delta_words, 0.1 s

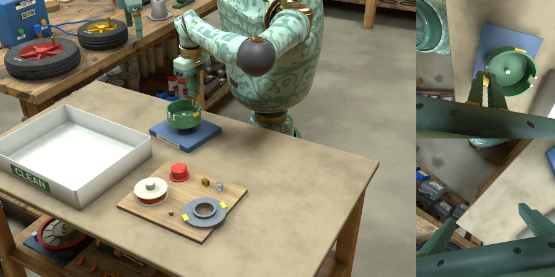R -272 585 1575, 0 100 0, 40 0 -92, 110. L -73 700 1322, 0 100 0, -67 0 -74, 10. Base. Camera 826, -2 55 83, 100 4 0

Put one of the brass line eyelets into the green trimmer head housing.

R right 0 L right 1 down 3 cw 1 close 9 B500500500
